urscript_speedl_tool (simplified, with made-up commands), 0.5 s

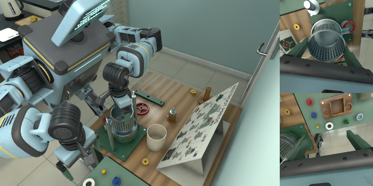R -194 585 294, 0 100 0, -58 0 -82, 110. L -91 622 526, 1 100 0, -49 0 87, 95. Base. Camera 1578, -2 69 72, 100 3 0

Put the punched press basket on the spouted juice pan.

right: speedl(in_tool([0.000, 0.000, 0.000, 0.00, 0.00, 0.00]), a=5)
right: rq_move(0)
left: speedl(in_tool([0.001, 0.003, 0.026, 0.00, 0.00, 0.00]), a=5)
left: rq_move(58)
set_base([0.000, 0.000, 0.000])
